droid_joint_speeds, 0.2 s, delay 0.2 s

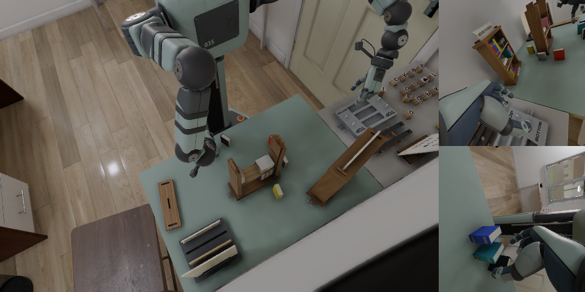R joints 111 -12 -23 105 -56 -42 -173, 322 -156 76, -3 44 -90, -100 -7 0, 38, tips 13 5 105, 13 73 106, 5 37 62, -9 34 55. L joints 106 81 60 94 44 -28 -98, 441 366 143, -18 -24 -95, -81 58 0, 38, tips 13 -5 104, 13 -73 105, 5 -36 62, -8 -34 56. Torso joints 765. Base. Camera 744 -269 891, -44 14 -89, 47 88 -9

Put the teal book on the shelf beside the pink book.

[-0.27, -0.02, -0.07, -0.20, -0.06, 0.12, 0.04, 0.53, 0.000, 0.000, 0.000, 0.000, 0.000, 0.000, 0.000, 0.000, 0.000, 0.000, 0.000, 0.000, -0.02, -0.01, -0.01, -0.01, -0.03, 0.00, 0.00, 0.53, 0.000, 0.000, 0.000, 0.000, 0.000, 0.000, 0.000, 0.000, 0.000, 0.000, 0.000, 0.000, 0.009, 0.000, 0.000, 0.00]
